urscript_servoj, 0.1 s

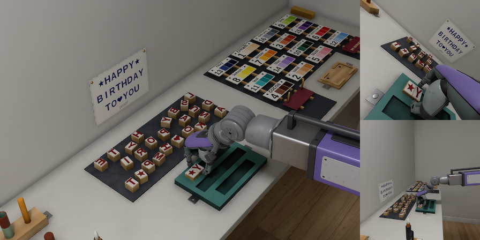R joints -13 85 68 -4 -48 7, 691 152 833, 0 0 -100, 99 14 0, 18, tips 15 20 122, 15 73 123, 7 32 77, -8 29 71, -17 31 63. Torso joints 584. Base. Camera 38 776 1743, 58 -51 -64, -67 -74 -2
servoj([-0.2235, 1.4810, 0.068, -0.0686, -0.8406, 0.1139])
rq_move(206)
set_thumb([0.015, 0.020, 0.122])
set_index([0.015, 0.073, 0.123])
set_middle([0.007, 0.032, 0.077])
set_ring([-0.008, 0.029, 0.071])
set_little([-0.017, 0.031, 0.063])
set_torso([0.584])
set_base([0.000, 0.000, 0.0000])

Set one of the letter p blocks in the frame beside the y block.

servoj([-0.2235, 1.5052, 0.068, -0.0672, -0.8647, 0.1117])
rq_move(207)
set_thumb([0.015, 0.022, 0.122])
set_middle([0.006, 0.034, 0.082])
set_ring([-0.009, 0.030, 0.075])
set_little([-0.017, 0.032, 0.069])
